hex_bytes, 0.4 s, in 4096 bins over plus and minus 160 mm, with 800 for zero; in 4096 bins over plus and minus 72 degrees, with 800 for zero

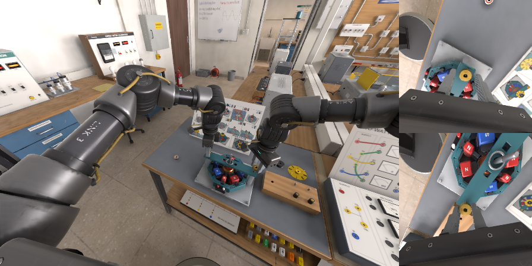R 247 485 345, 0 100 0, -33 0 94, 26. L 45 493 449, 0 100 0, 21 0 98, 44. Base. Camera 631, 0 65 76, 100 0 0

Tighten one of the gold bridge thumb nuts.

7FE801885800800800FFF8028088408078037FCF58800800800
